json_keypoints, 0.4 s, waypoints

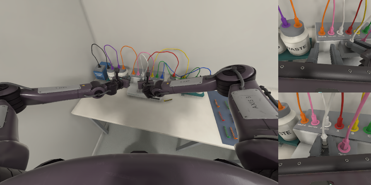R 668 -34 145, 90 12 -42, 13 -99 0, 14. L 643 86 194, 84 -34 -42, -37 -93 0, 26. Base. Head 0 52. Camera 132 0 673, 61 0 -79, 0 -100 0
{"right": {"points": [560.7, -48.8, 195.8, 666.1, -16.9, 145.0, 670.7, -51.0, 144.9]}, "left": {"points": [542.0, 126.6, 244.0, 634.3, 64.5, 193.5, 651.6, 107.4, 193.5]}, "base": [0.0, 0.0, 0.000], "head": [0.000, 0.907]}

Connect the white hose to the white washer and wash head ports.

{"right": {"points": [560.0, -47.8, 183.9, 664.0, -19.7, 129.1, 667.7, -47.7, 129.1]}, "left": {"points": [540.9, 126.4, 244.6, 633.2, 64.3, 194.0, 650.5, 107.2, 194.1]}, "base": [0.0, 0.1, 0.000]}
